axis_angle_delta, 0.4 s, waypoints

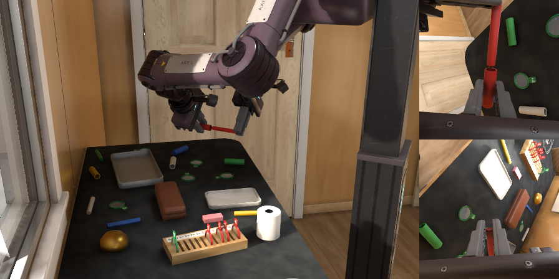R 253 115 948, 0 71 -71, 0 71 71, 10. L 366 126 947, 0 -70 -71, 0 71 -70, 16. Base. Camera -238 1226 1365, 44 -83 -34, -89 -46 -1

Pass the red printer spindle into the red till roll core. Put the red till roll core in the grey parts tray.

right position: 1.0 0.0 0.0; rotation: -0.78 0.41 -0.47 0.1; gripper: 0.0
left position: 0.0 0.0 -0.1; rotation: 0.19 -0.04 0.98 0.3; gripper: 0.0
base: 0.0 0.0 0.0
